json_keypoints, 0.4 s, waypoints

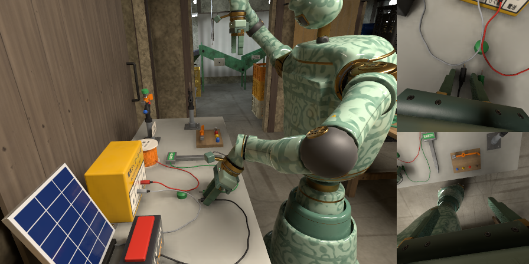R 308 -272 433, 0 0 -100, 0 -100 0, 110. L 504 174 16, 57 -5 -82, -8 -100 0, 34. Base. Camera 571 813 499, -7 -93 -37, -100 9 -4
{"right": {"points": [308.4, -272.7, 552.8, 308.4, -207.5, 432.9, 308.2, -337.5, 432.6]}, "left": {"points": [435.6, 179.5, 114.5, 502.1, 147.3, 16.2, 506.4, 200.9, 16.2]}, "base": [0.0, 0.0, 0.000]}

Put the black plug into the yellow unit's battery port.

{"right": {"points": [308.4, -272.8, 552.7, 308.5, -207.5, 432.8, 308.2, -337.5, 432.6]}, "left": {"points": [435.0, 179.6, 114.9, 502.8, 164.2, 16.6, 504.4, 184.1, 16.6]}, "base": [0.1, 0.0, 0.000]}
